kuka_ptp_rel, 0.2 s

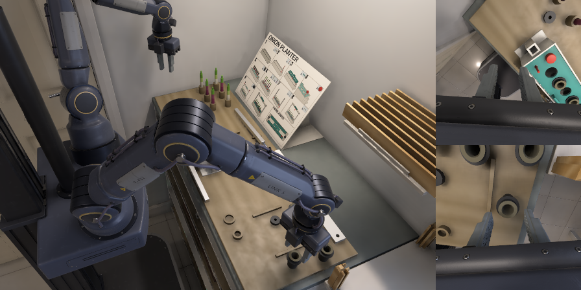R joints 15 35 -15 82 -11 55 -36, 488 -439 94, 0 0 -100, 26 -97 0, 46. L joints 15 7 0 103 -21 66 37, 382 361 214, -1 0 -100, 69 -72 0, 32. Torso joints 582. Base. Camera 144 -745 854, 28 67 -69, 93 -38 0

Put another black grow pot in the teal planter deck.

R: PTP_REL {A1 -0.14, A2 0.02, A3 0.00, A4 0.03, A5 -0.03, A6 0.01, A7 0.16}
